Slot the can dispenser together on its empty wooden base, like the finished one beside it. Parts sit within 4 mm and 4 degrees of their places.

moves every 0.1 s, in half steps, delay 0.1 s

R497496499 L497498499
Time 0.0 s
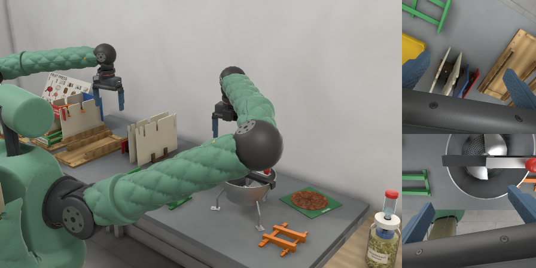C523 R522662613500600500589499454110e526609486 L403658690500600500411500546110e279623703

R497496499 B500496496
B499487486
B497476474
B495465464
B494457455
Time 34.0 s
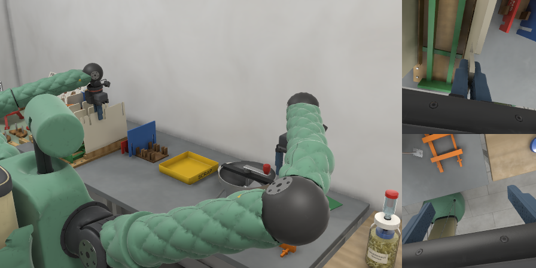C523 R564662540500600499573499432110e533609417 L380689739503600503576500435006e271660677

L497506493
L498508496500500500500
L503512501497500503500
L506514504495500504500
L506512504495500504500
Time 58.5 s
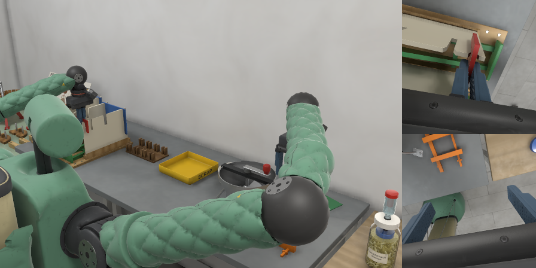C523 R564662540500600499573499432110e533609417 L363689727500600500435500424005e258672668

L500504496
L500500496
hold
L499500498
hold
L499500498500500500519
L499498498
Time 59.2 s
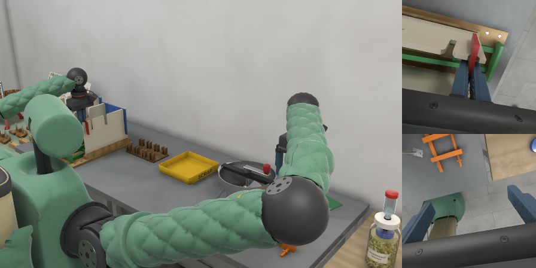C523 R564662540500600499573499432110e533609417 L364691727500600500434500424005e258672668

L499496498
hold
hold
hold
hold
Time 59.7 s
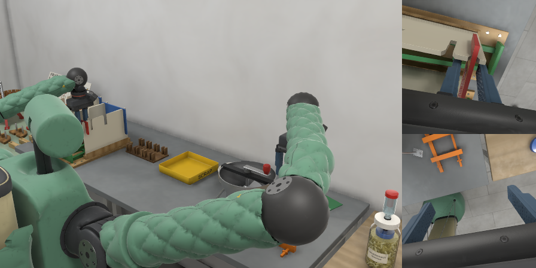C523 R564662540500600499573499432110e533609417 L363691727500600500434500424024e258672668

hold
hold
R490498476500502500500 L499474498
R480498452500504500500 L500450496
R471498428502508499500 L503426492
R465500415500510500500 L507414491500500500540e524466516
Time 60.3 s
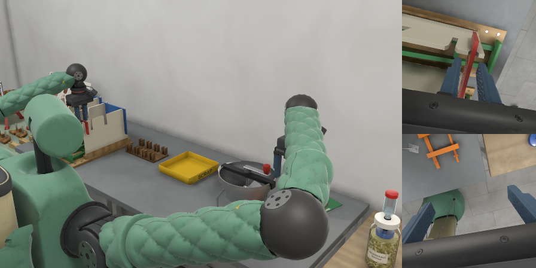C523 R561662533501600500571499430110e532613412 L364684727500600500434500425024e259671669

R465498419501508502500 L516428485501500502540e521462515
R470498432501508502500 L526452479501500502540
R473500440498508501500 L533470474500500500540
R476500445498506501500 L533478474500500500540
R482498460498504501500 L529486475500500500540
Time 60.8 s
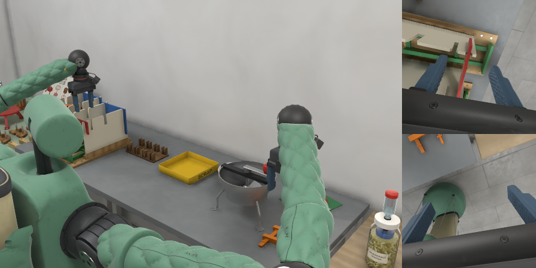C523 R553662515500600500566500425110e531637395 L370670722500600500435500424074e264664672

R488498470498504501500 L526494474
R489498474e512546497 L523498478
R488498475500502500500e519560503 L523498478
R489500474e516560502 L527496476
R490500476500502500500e512548504 L527496476
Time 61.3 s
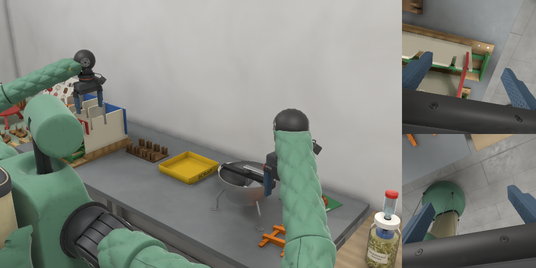C523 R550662507500600500563500423110e536660393 L378669716500600500435500424104e268659675

R489498479e501522497 L535498469
R489496479498502501500e488496486 L548498459
R490498476e484494483 L558498451
R493500483e495504493 L567496442
Re507508506 L579496433
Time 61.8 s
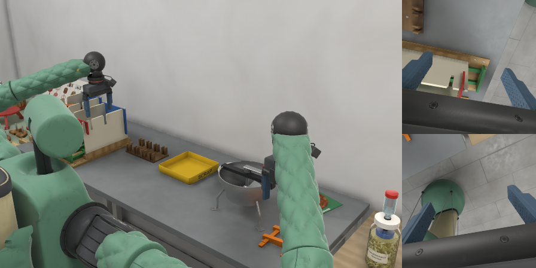C523 R548661502500600500562500422110e533660390 L390669706500600500435500424104e273655678

Re513514510 L584498431
L586498430
L584498431
L582498430e574450524
Re509512507 L582496430e579444520
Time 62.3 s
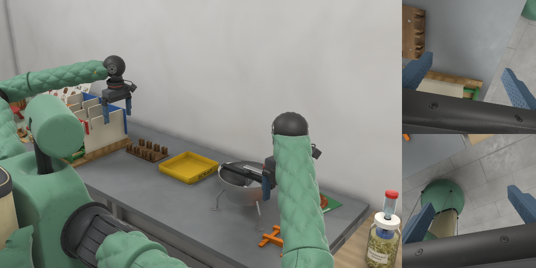C523 R548662502500600500562500422110e532660389 L414669688499600500435500424104e288643684

L580496431e583448518
Re513516510 L584498431e589452518
L584498431e592452514
L582500432e597454510
L582498430e601458509
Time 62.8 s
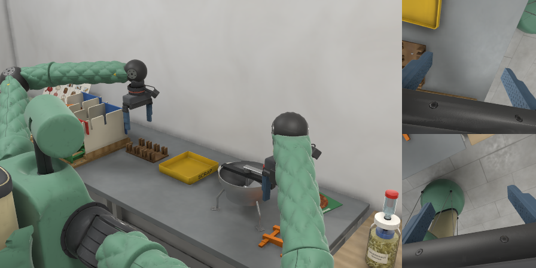C523 R548662502500600500562500422110e532660389 L437669669499600501435500424104e311628689

L584498429e604460505
L581498433e604462501
L581498433e606464496
L582498432e609466492
L581498433e609470488
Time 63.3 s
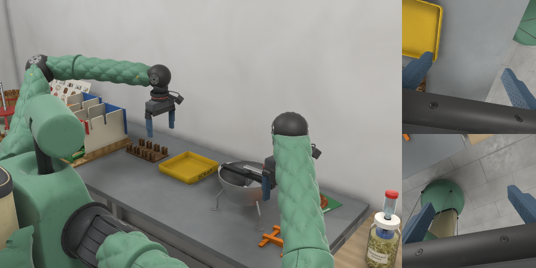C523 R548662502500600500562500422110e532660389 L460669650499600501435500424104e338616689

L584496429e612472485
L581498433e611476481
Re509510507 L581498433e609480477
L582498432e611480470
L582498432e609484466
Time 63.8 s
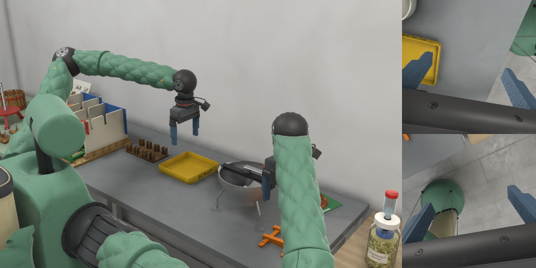C523 R548662502500600500562500422110e532660390 L486669630499600500435500424104e371607682

L582496432e609488464
L581498433e607492461
L580498431e606494457
Re507510506 L579498433e604498453
L581498433e604502449
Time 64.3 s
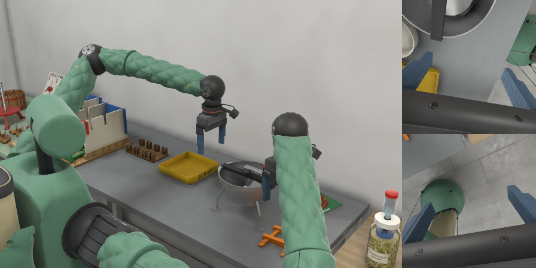C523 R548662502500600500562500422110e533660390 L507669613499600500435500424104e393604674

L582498432e603506445
L584496431e603506439
L582496432e599508436
L580496431e597514435
L582498430e595518431
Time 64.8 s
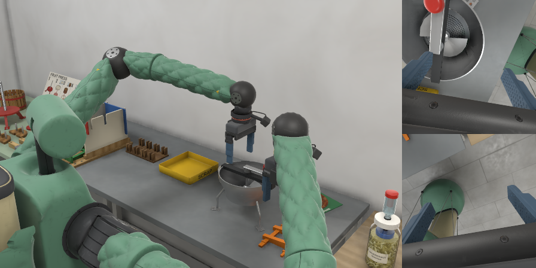C523 R548662502500600500562500422110e533661390 L531669594499600500435500424104e418603659

L578500436e590520429
L574504438e585522429
L561530449
L545562462
L535584470
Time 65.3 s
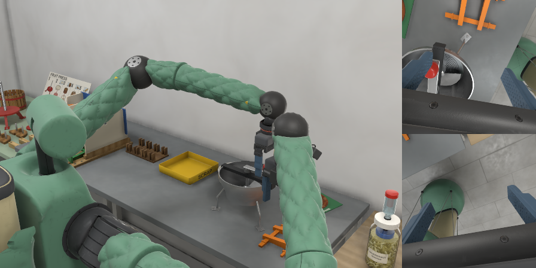C523 R548662502500600500562500422110e534662391 L552677577499600500435500424104e442609640

L534592471
L535596469
L533592469e557558464
L531594470e554560463
L530592473e551564466
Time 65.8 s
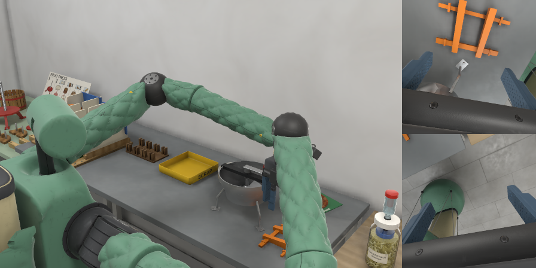C523 R548662502500600500562500422110e534661390 L561701570500600500435500424104e453620635

L522584480e544562471
L514572488
L507550495
L501528497
L497512499
